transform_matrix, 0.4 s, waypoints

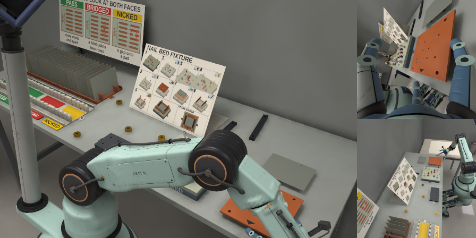R 231 -414 86, 68 70 -23, -17 -16 -97, 142, tips 0 -83 146, 71 41 147, -71 41 147. Base. Camera -422 -606 853, 65 51 -56, 60 -80 -4
matrix: 0.713 -0.168 0.681 0.231 -0.701 -0.155 0.696 -0.414 -0.011 -0.973 -0.229 0.086; gripper: 0.142; thumb: 0.000 -0.083 0.146; index: 0.071 0.041 0.147; middle: -0.071 0.041 0.147
base: 0.000 0.000 0.000

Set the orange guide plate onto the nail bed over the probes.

matrix: 0.703 -0.129 0.699 0.229 -0.711 -0.115 0.694 -0.418 -0.009 -0.985 -0.172 0.066
